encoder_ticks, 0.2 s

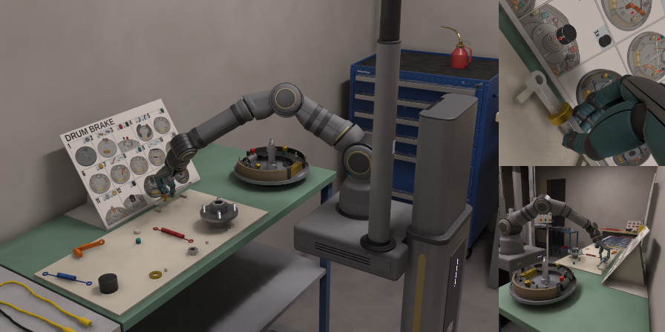R joints -10 51 32 74 -73 52 65, 599 213 907, 0 -26 -97, 100 1 0, 5, tips 13 31 104, 20 48 106, 5 49 105. Torso joints 547. Base. Camera -597 1422 1689, 55 -74 -38, -81 -58 -3
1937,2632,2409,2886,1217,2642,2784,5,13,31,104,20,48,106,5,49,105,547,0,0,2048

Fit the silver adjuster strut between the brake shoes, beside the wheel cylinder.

2043,2496,2424,3047,1245,2590,2763,0,15,48,97,18,38,102,4,41,101,547,0,0,2048
